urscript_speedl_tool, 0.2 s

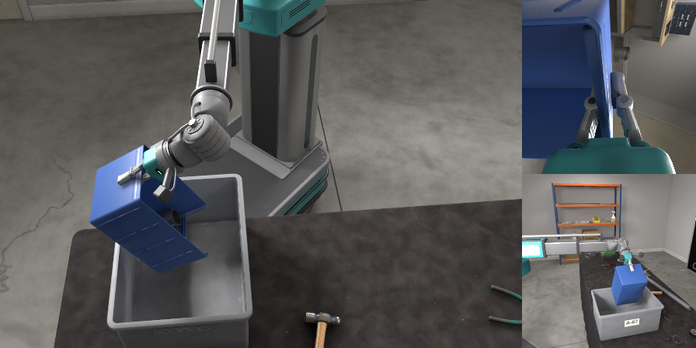R -269 831 718, -85 51 -9, -51 -86 -4, 3. Camera 1237, 0 75 66, 100 0 0

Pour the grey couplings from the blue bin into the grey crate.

speedl(in_tool([0.003, 0.059, -0.142, -0.70, -0.01, -0.03]), a=5)
rq_move(253)
